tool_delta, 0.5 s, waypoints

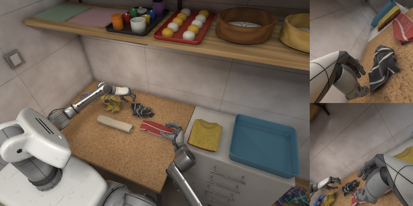R 10 816 639, -73 30 61, 64 0 77, 35, tips 14 25 134, 26 76 135, 7 76 135, -11 43 71. L -230 934 1009, 26 93 24, -95 29 -9, 30, tips 15 -27 134, 25 -73 135, 7 -74 135, -11 -43 71. Base. Camera 1806, -4 69 72, 100 5 0

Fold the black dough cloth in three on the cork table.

R500500500500500500499t500500500i500500500r500500499 L512509547500500500499t500501500i500499500m500500500r500500500 B500500500
